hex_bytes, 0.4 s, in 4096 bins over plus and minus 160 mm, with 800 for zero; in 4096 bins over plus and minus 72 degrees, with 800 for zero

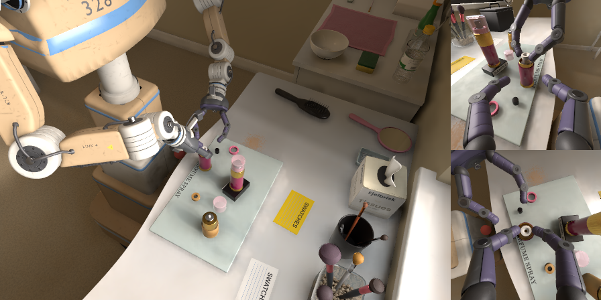R -55 735 573, 42 83 37, 67 0 -75, 19, tips 0 -18 144, 0 18 145. L -43 754 635, -15 33 -93, -99 0 16, 55, tips 0 37 146, 0 -35 147. Base. Camera 839, 1 79 61, 100 -1 0

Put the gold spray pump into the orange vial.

83D8156D089D7D2712A2680074081D8008BB81075D8138DB8008008008F0800800800800800800800800800
